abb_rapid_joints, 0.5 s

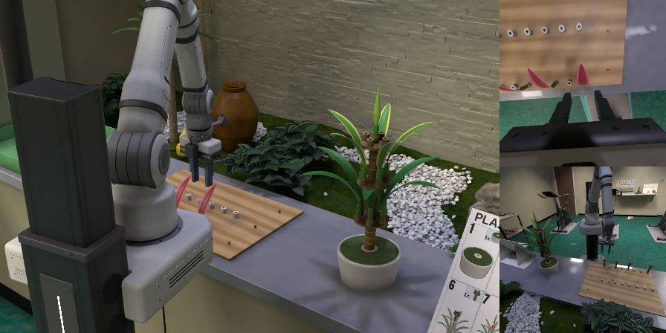R joints -15 35 125 0 21 26, 469 112 185, 0 0 -100, -18 -98 0, 39. Torso joints 484. Base. Camera -988 -831 999, 80 44 -41, 47 -88 -2
MoveAbsJ [-15.3,34.6,124.6,0.3,21.1,25.7], vmax, fine, tool0;
g_MoveTo 38.9;
Set_torso [484.0];
Set_base [0.0,0.0,0.0];

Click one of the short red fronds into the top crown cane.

MoveAbsJ [-15.1,44.1,122.8,0.5,13.3,25.3], vmax, fine, tool0;
